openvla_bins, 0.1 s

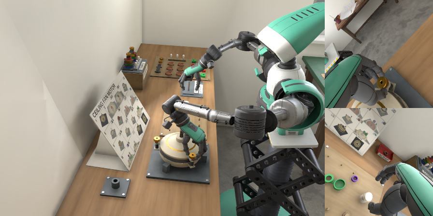R 144 -106 1672, -3 86 51, -99 -8 7, 51, tips 15 14 124, 23 80 125, 6 80 125, -10 40 66, -22 39 60. L 122 184 1283, -4 86 51, -93 -22 30, 23, tips 15 -27 124, 25 -65 126, 6 -65 125, -10 -42 56, -22 -42 51. Base. Camera 926, 3 -85 -52

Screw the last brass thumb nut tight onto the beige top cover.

128 128 128 128 128 128 136 128 128 128 128 128 128 128 128 128 128 128 128 128 128 128 128 128 128 129 92 106 75 128 130 128 128 126 128 128 126 128 128 128 129 128 128 129 128 128 128
